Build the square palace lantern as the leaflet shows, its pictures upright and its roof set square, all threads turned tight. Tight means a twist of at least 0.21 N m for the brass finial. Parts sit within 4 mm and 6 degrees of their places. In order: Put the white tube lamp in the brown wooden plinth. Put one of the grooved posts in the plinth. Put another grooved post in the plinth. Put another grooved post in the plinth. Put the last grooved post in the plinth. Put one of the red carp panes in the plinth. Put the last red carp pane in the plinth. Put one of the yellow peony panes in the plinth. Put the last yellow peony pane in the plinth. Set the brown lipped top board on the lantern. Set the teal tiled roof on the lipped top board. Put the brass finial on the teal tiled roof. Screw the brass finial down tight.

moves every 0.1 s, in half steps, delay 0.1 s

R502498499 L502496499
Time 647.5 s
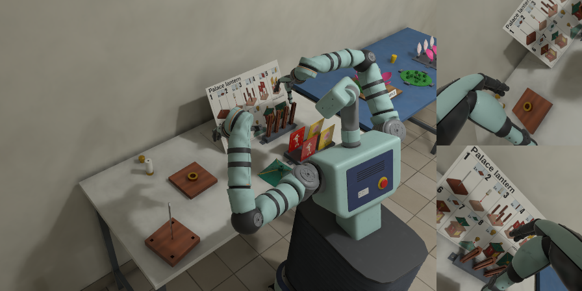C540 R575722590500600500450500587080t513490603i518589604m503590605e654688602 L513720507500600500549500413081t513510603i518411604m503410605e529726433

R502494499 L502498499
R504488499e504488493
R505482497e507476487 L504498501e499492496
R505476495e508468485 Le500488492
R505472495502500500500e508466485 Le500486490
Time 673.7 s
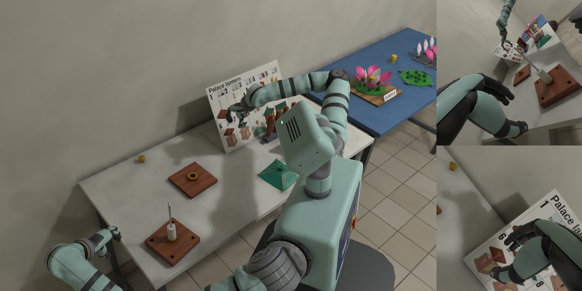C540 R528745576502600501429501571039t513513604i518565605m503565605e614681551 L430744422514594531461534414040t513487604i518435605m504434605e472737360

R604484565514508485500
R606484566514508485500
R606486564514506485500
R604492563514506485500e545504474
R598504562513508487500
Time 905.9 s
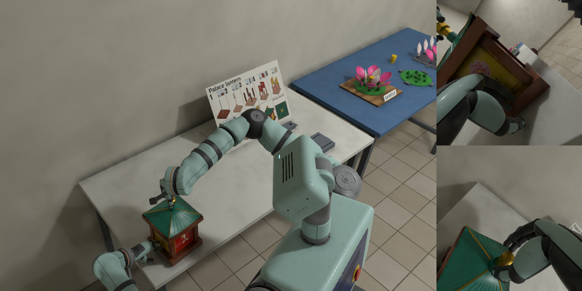C540 R468731456500600500463500593034t513515604i518563605m504563605e533675483 L455782440529590533440544433024t513480604i518439605m504448603e476762361

hold
Li500504500
R501498502 Li500505500
R501496504
Li500505500
Li500506500
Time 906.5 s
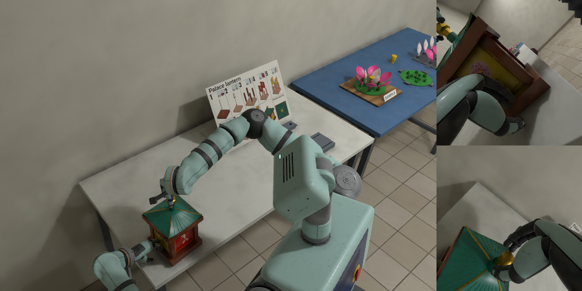C540 R468731457500600500464500593034t513516604i518563605m504563605e533675483 L455782441529590533440544433027t513480604i518440605m504442605e476762361

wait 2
R502498500500498500500 L504504501
R504498501500494500500 L503500503i500506500
R504498501500488500500 L506498508495510503500
R506498501500474500500e510524527 L509498514495518505500i499505499
R512500503500442500500 L508506510
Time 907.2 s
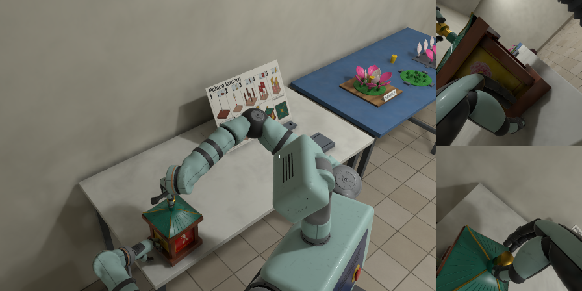C540 R468731457500600500461500592034t513516604i518563605m504563605e534676484 L455781441529590532440543433025t513480604i518442606m504442605e475761362

R518500504500418500500 L507514506i500500499
R513498505500442500500 L507518504
R505498505500478500500 L505524503497502503500i500499501m500498501
L505524503i500499501
Li500498501
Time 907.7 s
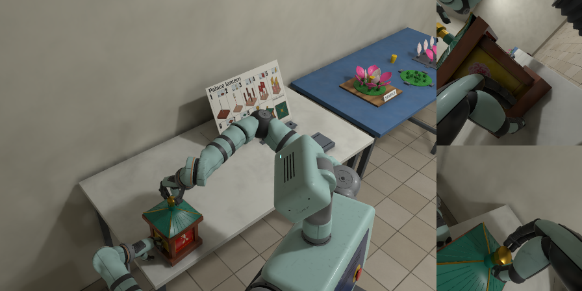C540 R471731457500600500423500563034t513516604i518563605m504563605e541686496 L456781442531590530435543438024t513480604i518445604m504443604e474759364

Lm500498501
Li500498501
Li500497502m500498502
hold
Li500496502m500497502
hold
Li500495502
Li500495502
Li500494502m499497502
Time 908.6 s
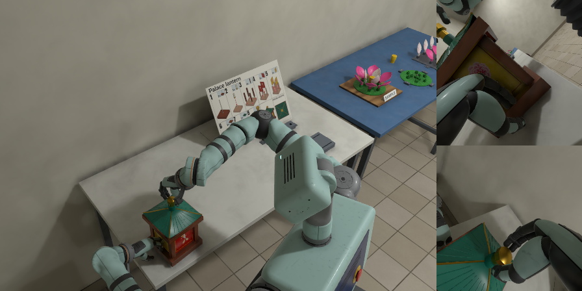C540 R471731457500600500423500563034t513516604i518563605m504563605e541686496 L456781442531590530434543438025t513480604i518444605m504441605e473759364

hold
Rt500505500i500494500m500495500 Li500494502
R501498504t500510500i500489500m500489500 Li500496501
R503498505498500500500t500511500i500489500m500489500 Li500499500m500498503
Ri500499500m500495500
R503500505500504500500t500504499i500495498m500499499e495508497 Li500502500m500499504
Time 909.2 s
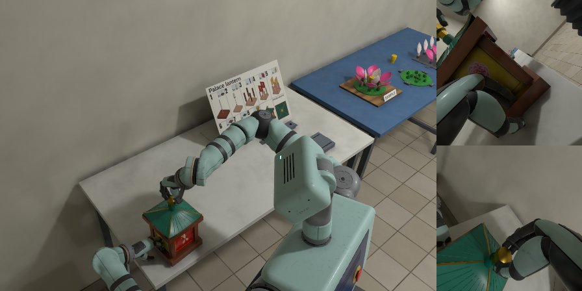C540 R471731457500600500423500563022t513521605i518557606m503556606e541686497 L456782442531590531434543438029t513480604i518437607m503440604e474760364

R503500505500512500500t501515495i499487495m500496497e492500492 Li500503500
R501500504500520500500t502525490i499480493m500491496 Li500504499
R501500502500524500500t503527489i499479492m500491496
R501498502500526500500t503528489i499479493m501491497
R501498504500528500500i498479492 Li500502499
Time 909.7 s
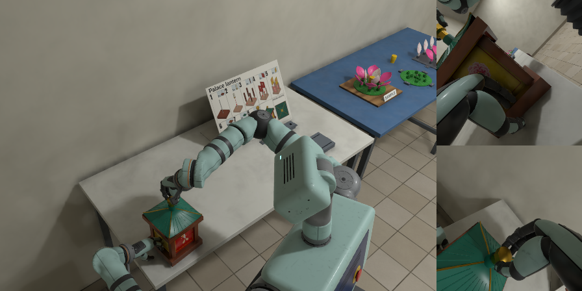C540 R471731457500600500432500573020t512523604i518556605m503555605e539684494 L456782442530590531434543438027t513480604i518440606m504441604e474760364

R501498504500526500500t506527489m501490496
R503498505500524500500 Lm499498504
R503498505500522500500
R505498505498522500500t510528489
R503498505498520500500
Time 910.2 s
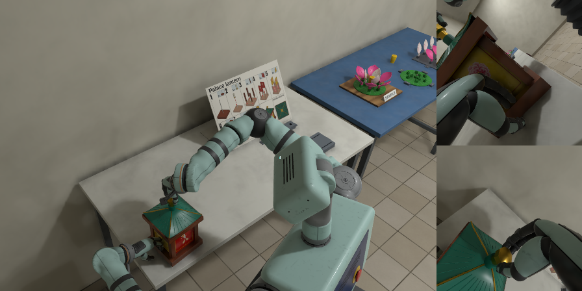C540 R471731457500600500450500587020t508523604i517555605m504555605e536679488 L456782442530590531434543438026t513480604i518442605m503442605e474760364

R501498502500518500500
R501498502500514500500 Li500499500m500497504
R503498503500508500500t512528488
hold
Lm500497505
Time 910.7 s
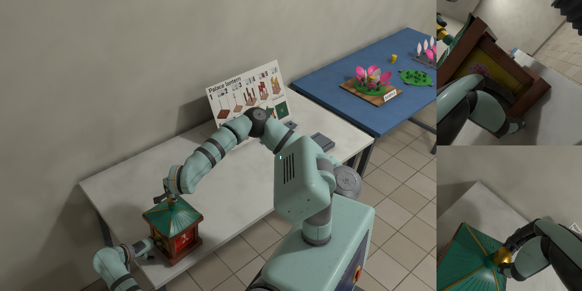C540 R471731457500600500463500593019t507523604i517555605m504554605e535676485 L456782442530590531434543438026t513480604i518441605m504442605e474760364

Rt514528488m500491497
R501498502500506500500 Lm499496505
R500498502498512500500
R498498501498516500500i500479492m500494498
R498498501500518500500
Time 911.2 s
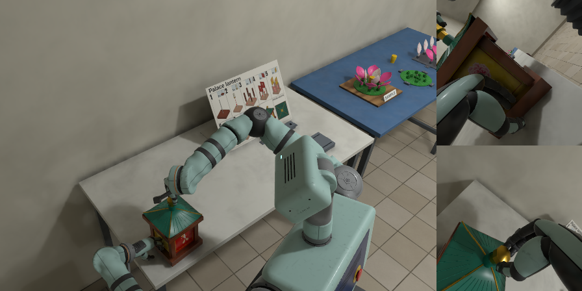C540 R471731458500600500465500594018t510523604i517556605m503552604e535675484 L456781442530590531434543438026t513480604i518441605m504443605e474760364

R498498501500518500500 Lm499494504
R498498501500518500500
R498498501500514500500t514528488i499478492 Lm500494504
Lm500494504
Lm500494504
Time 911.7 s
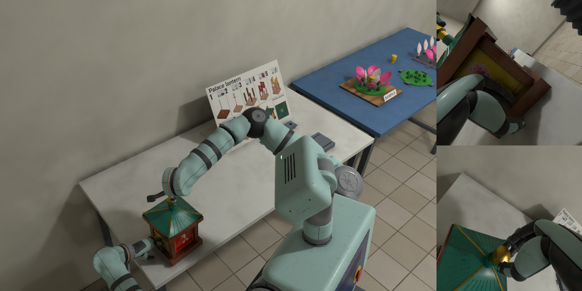C540 R471731457500600500480500598017t508524604i517556605m503552604e533672480 L456781442530590531434543438026t513480604i518441605m503442605e474760364

hold
Rt513528488m500498499 Lm500494504
hold
Rt507515496i501489497m500499500
Rt499500500i501500500m501500500
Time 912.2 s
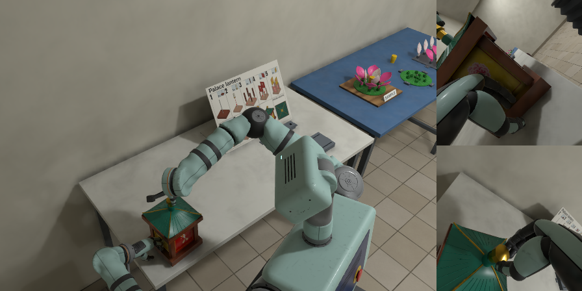C540 R471731457500600500481500598016t511523604i515556606m503549604e533672479 L456781442530590531434543438026t513480604i518441605m503442605e474760364

Rt500499500i500501500m500501500 Lm500494504
Rt501499500i499501500m500502500
Rt502499500i499502500m500502500 Lm499493504
Rt502498500i500502500m500502500
Rt502493500i501508499m500510500
